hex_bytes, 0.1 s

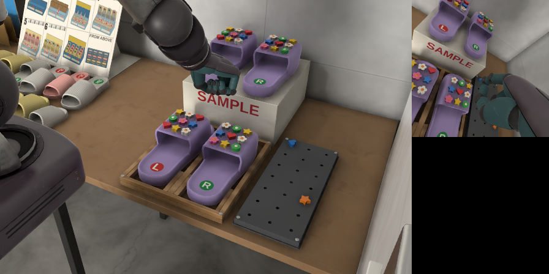R 8 442 709, 0 100 0, 68 0 74, 0, tips 33 78 94, 29 110 122, 6 40 64, -10 38 58, -22 38 54. Base. Camera 656, 0 59 80, 100 0 0

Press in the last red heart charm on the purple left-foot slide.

800800800800800800FFF800800800800800800800800800800800800800800800800800800
